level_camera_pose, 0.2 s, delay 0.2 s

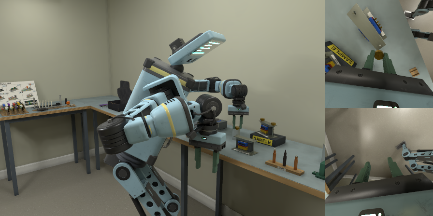R 144 371 812, 0 100 0, -83 0 55, 49. L 427 412 1440, 0 100 0, -98 0 20, 24. Base. Camera 541, 0 20 98, 100 1 0
R536593453500600500417500555049 L607603610500600500402500520024 B500500500

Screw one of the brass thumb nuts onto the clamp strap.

L607604610500600500402500520000
